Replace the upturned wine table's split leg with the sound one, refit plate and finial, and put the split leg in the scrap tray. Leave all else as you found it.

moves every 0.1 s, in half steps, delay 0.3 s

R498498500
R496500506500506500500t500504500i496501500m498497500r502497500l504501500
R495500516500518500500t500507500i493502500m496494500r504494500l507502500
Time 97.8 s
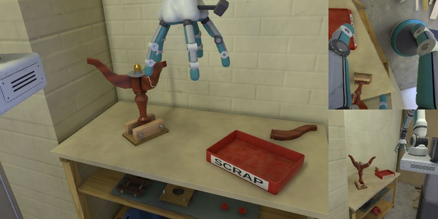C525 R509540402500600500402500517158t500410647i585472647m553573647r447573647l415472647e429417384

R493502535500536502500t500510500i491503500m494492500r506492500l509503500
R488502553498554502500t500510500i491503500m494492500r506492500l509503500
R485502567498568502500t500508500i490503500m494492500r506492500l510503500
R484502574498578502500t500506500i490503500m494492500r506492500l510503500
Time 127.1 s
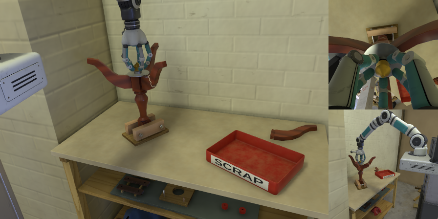C525 R467574522500600500586500448037t500473647i525492647m516521647r484522647l475492647e431454445

R500498498500606500500
R500498498500592500500
R500498496500554500500
hold
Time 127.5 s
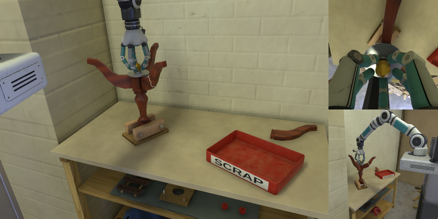C525 R467574522500600500524500403037t500473647i525492647m516521647r484522647l475492647e431454445

hold
R500496500t500501500i499501500r500499500l501500500
Rt500505500i495502500m497497500r502496500l504502500
Rt500506500i495502500m497496500r503496500l505502500
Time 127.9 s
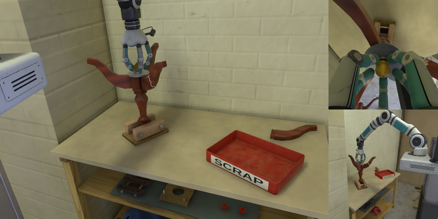C525 R467574522500600500480500402037t500473647i525492647m516521647r484522647l475492647e431454445

Rt500506500i494502500m497496500r503496500l505502500
R500498498500498500500t500506500i494502500m497496500r503496500l505502500
R500498498500490500500t500501500i494502500m497496500r500499500l505502500
R500498498500456500500t500502499i497501499m499498499r502497499l503501499
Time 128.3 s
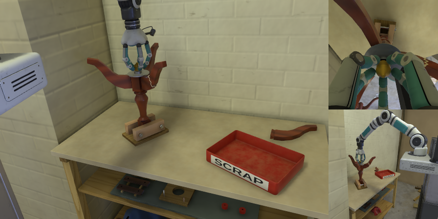C525 R467574522500600500481500402031t500477647i522493647m514519647r486519647l478493647e431454445

R500498498500418500500t500514492i482505488m490485489r512484489l518505489
R500500498500398500500t500525484i469510476m481473477r521473477l531510476
R500498498502394500500t500531478i461512465m477467467r525467466l539513465
R500496496502394500500i462512467m478467468r524467467l538513467
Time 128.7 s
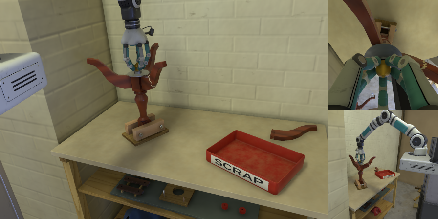C525 R467574522500600500495500400027t500479648i519494648m512518648r486518648l480494648e431454445

R502496496500394500500
R502496498500392498500m478468469r522467468
R502496498500392498500
R502496498500394500500
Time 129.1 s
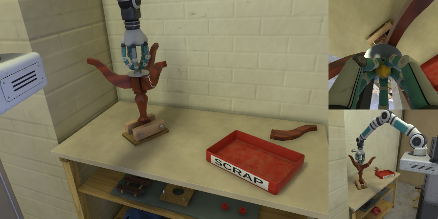C525 R467574522500600501565500424022t500482646i516494646m511516646r489517646l482495646e431454445

R502496498500394500500
R504496498500394500500i464514467r521466468l538511467
R504496498500394500500
R504496498502394500500
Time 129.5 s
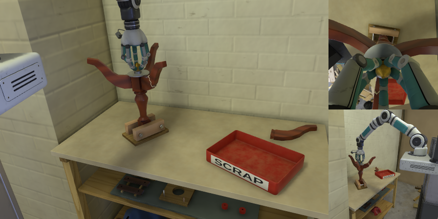C525 R467574522500600500600500493022t500482646i516494646m511516646r489517646l482495646e431454445

R504496498502394500500
R504496500500394498500
R504496500500394498500
R504496500502394500500
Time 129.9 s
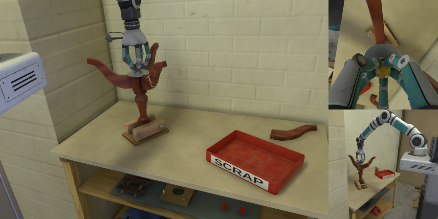C525 R467574522500600500575500566022t500482646i516494646m511516645r489517646l482494646e431454445

R504496500502394500500
R504496500502394500500
R502496502500392500500i464514468l538512467
R502496502500392498500
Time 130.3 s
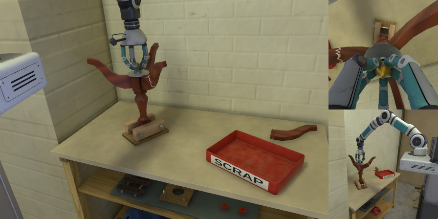C525 R467574521500600500507500600022t500482646i516494646m511516645r489517646l482494646e431454445

R502496502502394498500i464515468m479468470r520466469
R502496502502394500500
R502496502500394500500
R500496502500394500500
